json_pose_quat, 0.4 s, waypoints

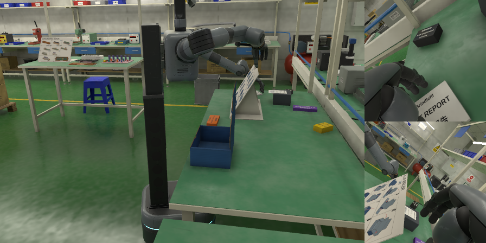R 440 -137 1128, 19 32 -93, 46 80 37, 52, tips 17 12 123, 27 81 125, 6 81 125, -16 81 121. L 636 464 799, 3 -1 -100, -100 -9 -2, 88, tips 16 6 123, 28 -99 125, 6 -99 125, -17 -99 121. Base. Camera -91 -1723 1413, 7 93 -35, 100 -9 -2
{"right": {"position": [0.440, -0.137, 1.128], "rotation": [0.053, 0.254, 0.948, 0.182], "gripper": 0.052, "thumb": [0.017, 0.012, 0.123], "index": [0.027, 0.081, 0.125], "middle": [0.006, 0.081, 0.125], "ring": [-0.016, 0.081, 0.121]}, "left": {"position": [0.636, 0.464, 0.799], "rotation": [0.006, -0.738, 0.674, -0.012], "gripper": 0.088, "thumb": [0.016, 0.006, 0.123], "index": [0.028, -0.099, 0.125], "middle": [0.006, -0.099, 0.125], "ring": [-0.017, -0.099, 0.121]}, "base": [0.000, 0.000, 0.000]}

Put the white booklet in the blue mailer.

{"right": {"index": [0.027, 0.081, 0.124], "middle": [0.006, 0.081, 0.124]}, "left": {"position": [0.637, 0.464, 0.795], "middle": [0.006, -0.099, 0.124], "ring": [-0.017, -0.098, 0.121]}}
